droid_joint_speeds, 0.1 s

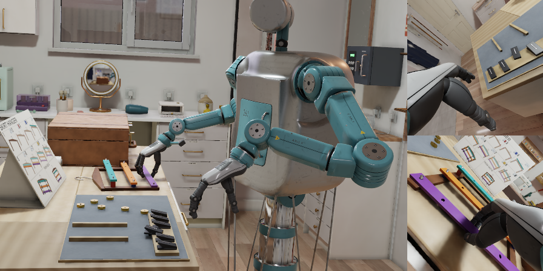R joints -45 45 34 100 71 -35 -20, 273 -551 21, 7 1 -100, 100 -7 7, 23, tips 17 30 124, 21 68 126, 5 67 126. L joints 3 57 -17 135 28 -76 46, 380 291 125, 0 0 -100, -100 0 0, 96, tips 15 12 123, 21 -106 124, 4 -106 125. Torso joints 410. Base. Camera 983 1526 530, -41 -90 -15, -91 41 5

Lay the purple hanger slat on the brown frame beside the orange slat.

[-0.18, 0.02, 0.29, 0.23, 0.01, -0.18, 0.15, 0.70, -0.004, -0.026, 0.000, 0.005, 0.018, 0.000, 0.004, 0.019, 0.000, 0.00, 0.00, 0.00, 0.00, 0.00, -0.01, 0.00, 0.00, 0.000, 0.000, 0.000, 0.000, 0.000, 0.000, 0.000, 0.000, 0.000, 0.000, 0.000, 0.000, 0.00]
